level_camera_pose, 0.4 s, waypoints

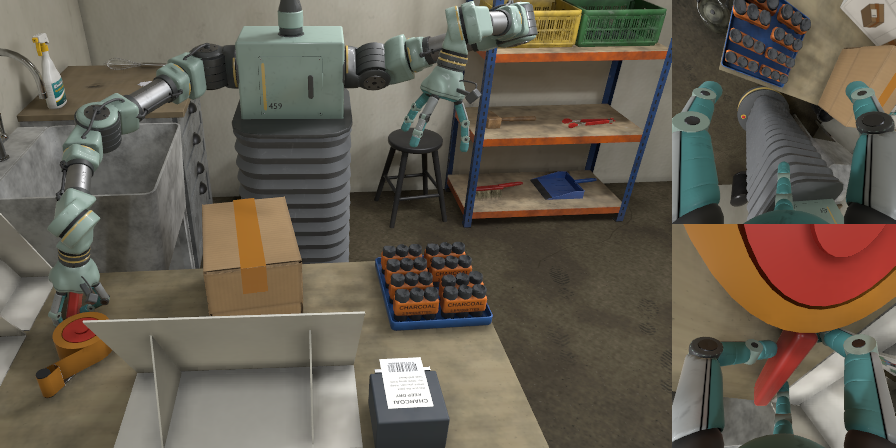R -558 825 962, -23 97 3, -96 -22 -18, 65, tips 0 -17 132, 31 13 144, -63 35 151. L 201 504 1167, -24 96 -17, -47 -27 -84, 142, tips 0 82 147, 71 -41 147, -71 -41 147. Base. Camera 1695, 0 53 85, 100 0 0
R361706490477597503404478482065t500500500i500500500m500500500 L550626542476596483453473416142t500500500i500500500m500500500 B500500500

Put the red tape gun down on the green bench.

R361707491477597503404478481063t500494508i495492498m502497501
